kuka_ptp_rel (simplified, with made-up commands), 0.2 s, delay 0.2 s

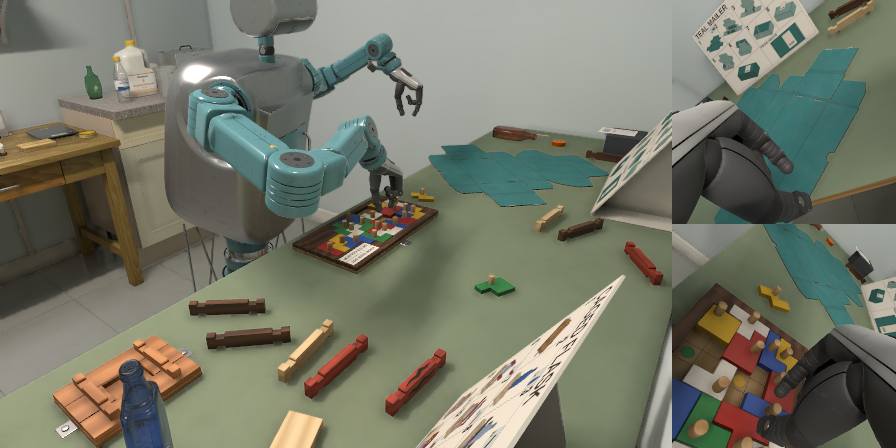R joints 88 38 -85 128 58 -64 36, 419 -33 849, -1 -3 -100, 53 85 -3, 12, tips 15 28 125, 15 66 125, 7 44 74. L joints 143 111 -103 133 82 -83 22, 381 439 974, 0 0 -100, -100 0 0, 12, tips 15 -27 125, 15 -66 126, 6 -44 74. Torso joints 201. Base. Camera 657 -1071 1310, -30 85 -43, 95 32 -3

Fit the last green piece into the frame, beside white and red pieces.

R: PTP_REL {A1 0.14, A2 2.45, A3 1.13, A4 -7.42, A5 7.20, A6 3.04, A7 -11.77}
R: GRIP(12.2)
L: GRIP(12.8)
